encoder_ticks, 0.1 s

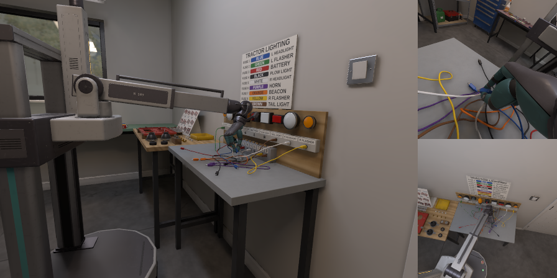R joints 2 84 244 -27 -111 159, 695 -131 860, 13 -24 -96, -94 -35 -4, 0, tips 15 41 121, 16 62 122, 6 34 80, -8 28 67, -17 30 58. Torso joints 634. Base. Camera 341 -1054 1074, 23 96 -17, 97 -23 2
2076,2999,244,1744,788,3860,0,15,41,121,16,62,122,6,34,80,-8,28,67,-17,30,58,634,0,0,2048

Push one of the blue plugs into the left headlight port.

2015,3014,218,1711,818,3840,0,20,71,102,22,29,108,7,33,77,-8,29,64,-16,31,58,634,0,0,2048
